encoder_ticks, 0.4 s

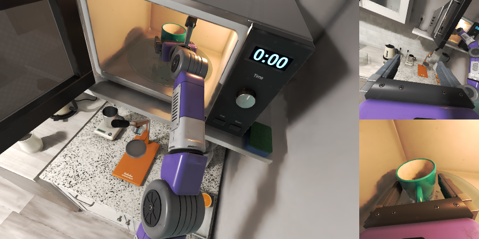R joints 33 24 20 42 -13 34 164, 618 -536 674, 93 -28 -24, -28 -96 1, 94. L joints 36 -26 -11 121 66 89 79, 296 263 585, 67 -74 -8, -72 -67 16, 94. Torso joints 399. Camera 127 -261 959, 50 -41 -76, -44 -88 18
2420,2318,2279,2522,1899,2429,3916,94,2463,1756,1924,3429,2799,3056,2948,94,399

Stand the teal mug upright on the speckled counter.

2419,2316,2277,2524,1898,2428,3917,54,2463,1756,1923,3429,2799,3057,2947,94,399
